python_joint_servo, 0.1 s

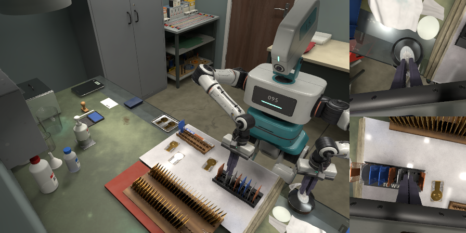R joints 114 9 -111 95 101 -71 81, 471 -2 91, 21 -2 -98, 0 -100 2, 1. L joints 89 73 -86 133 92 -93 87, 327 282 62, 0 0 -100, 45 -89 0, 10. Torso joints 250. Base. Camera 1140 313 942, -57 -55 -60, -68 73 -3
right.servo_j([1.996, 0.165, -1.944, 1.656, 1.760, -1.244, 1.411])
right.gripper.move(0.001)
left.servo_j([1.558, 1.270, -1.500, 2.319, 1.610, -1.619, 1.519])
left.gripper.move(0.010)
torso.move(0.250)
base.move(0.000, 0.000, 0.000)

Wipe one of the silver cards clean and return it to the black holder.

right.gripper.move(0.000)
left.gripper.move(0.000)
